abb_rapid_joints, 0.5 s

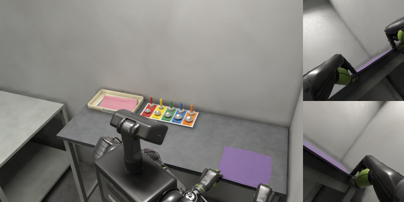R joints 2 32 -11 99 -7 0 39, 569 -255 11, 81 20 -55, 53 13 84, 0, tips 13 36 124, 17 48 124, 7 44 64, -10 41 57, -22 41 52. L joints 46 5 -97 94 -49 -97 96, 479 -72 15, 84 3 -54, -54 -3 -84, 0, tips 15 -38 125, 17 -51 126, 7 -44 66, -10 -42 59, -22 -41 53. Torso joints 390. Base. Camera -400 -605 1172, 53 62 -57, 74 -67 -5
T_ROB_R: MoveAbsJ [2.5,32.1,-11.3,98.9,-7.3,-0.3,39.3], vmax, fine, tool0;
T_ROB_R: g_MoveTo 0.0;
T_ROB_R: Set_thumb [12.6,36.5,124.2];
T_ROB_R: Set_index [17.2,47.7,124.4];
T_ROB_R: Set_middle [6.7,43.7,64.2];
T_ROB_R: Set_ring [-9.8,41.0,57.2];
T_ROB_R: Set_little [-21.6,40.7,52.0];
T_ROB_L: MoveAbsJ [45.8,4.8,-97.2,94.0,-48.9,-97.1,95.7], vmax, fine, tool0;
T_ROB_L: g_MoveTo 0.0;
T_ROB_L: Set_thumb [14.9,-38.3,125.2];
T_ROB_L: Set_index [16.6,-51.3,125.6];
T_ROB_L: Set_middle [6.5,-44.3,65.6];
T_ROB_L: Set_ring [-10.2,-41.5,58.5];
T_ROB_L: Set_little [-21.6,-40.8,53.0];
Set_torso [390.2];
Set_base [0.0,0.0,0.0];

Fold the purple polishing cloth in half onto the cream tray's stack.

T_ROB_R: MoveAbsJ [8.7,37.5,-16.8,103.6,-3.2,-12.3,41.4], vmax, fine, tool0;
T_ROB_R: g_MoveTo 0.5;
T_ROB_R: Set_thumb [17.1,52.0,119.2];
T_ROB_R: Set_index [20.1,33.3,118.7];
T_ROB_R: Set_middle [6.7,44.7,62.9];
T_ROB_R: Set_ring [-10.7,43.6,55.4];
T_ROB_R: Set_little [-21.6,41.7,51.0];
T_ROB_L: MoveAbsJ [48.4,7.0,-91.9,100.4,-42.7,-96.5,89.6], vmax, fine, tool0;
T_ROB_L: g_MoveTo 0.1;
T_ROB_L: Set_thumb [15.4,-48.9,121.8];
T_ROB_L: Set_index [18.1,-42.9,122.7];
T_ROB_L: Set_middle [6.6,-44.3,65.5];
T_ROB_L: Set_ring [-10.4,-41.7,58.3];
T_ROB_L: Set_little [-21.2,-40.8,53.1];
Set_base [-0.1,0.0,0.0];
